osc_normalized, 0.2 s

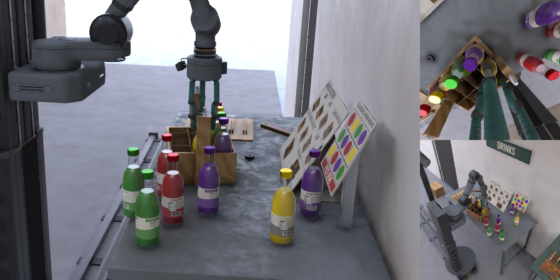R 480 40 172, 0 0 -100, 19 -98 0, 50. Base. Camera 660 -1590 660, -9 95 -31, 99 11 3

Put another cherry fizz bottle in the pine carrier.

[-0.001, 0.000, 0.110, 0.000, 0.000, 0.000, 0.22, 0.000, 0.000, 0.000]
